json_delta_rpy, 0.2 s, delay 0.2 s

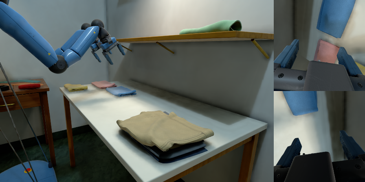R 668 -133 275, 54 0 -84, 84 0 54, 94. L 668 70 274, 54 0 -84, -84 0 -54, 94. Base. Camera 162 -1171 350, 52 82 -25, 85 -53 0

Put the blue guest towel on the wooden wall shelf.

{"right": {"position": {"x": -2.5, "y": 15.0, "z": -39.4}, "rotation": {"roll": 0.1, "pitch": 5.0, "yaw": 0.4}}, "left": {"position": {"x": -1.8, "y": 3.1, "z": -39.9}, "rotation": {"roll": 0.1, "pitch": 5.0, "yaw": -0.1}}}
